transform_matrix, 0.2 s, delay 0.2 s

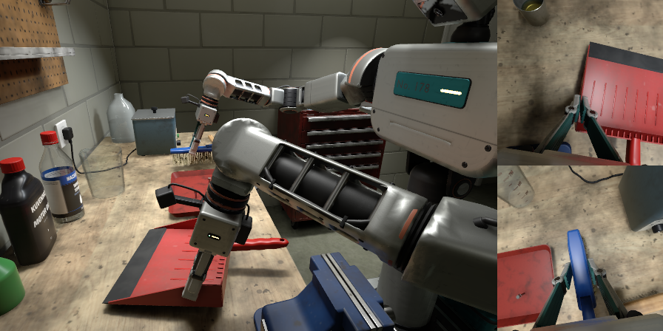R 646 -519 80, 38 0 -93, 1 -100 1, 35. L 671 181 59, 33 -8 -94, -25 -97 -1, 2. Camera 659 577 440, -20 -91 -37, -98 21 0
right matrix: 0.926 0.014 0.376 0.646 0.016 -1.000 -0.002 -0.519 0.376 0.008 -0.926 0.080; gripper: 0.035
left matrix: 0.911 -0.248 0.329 0.671 -0.236 -0.969 -0.076 0.181 0.337 -0.008 -0.941 0.059; gripper: 0.002

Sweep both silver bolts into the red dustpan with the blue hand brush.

right matrix: 0.889 0.276 0.366 0.651 0.258 -0.961 0.099 -0.481 0.379 0.006 -0.925 0.116; gripper: 0.000
left matrix: 0.935 -0.209 0.287 0.633 -0.196 -0.978 -0.074 0.124 0.296 0.012 -0.955 0.100; gripper: 0.000
